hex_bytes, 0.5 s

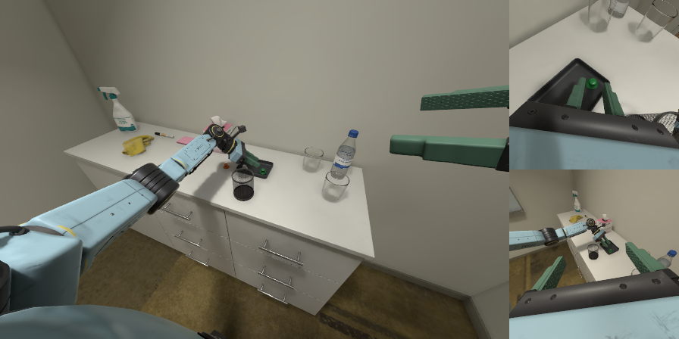R 207 83 203, -61 31 72, 71 -18 68, 110. L 6 427 595, 77 63 9, 11 0 -99, 32. Camera 495, 0 62 79, 100 0 0

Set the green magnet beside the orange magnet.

8007FF8018008008000007A2808A19800800800B5D
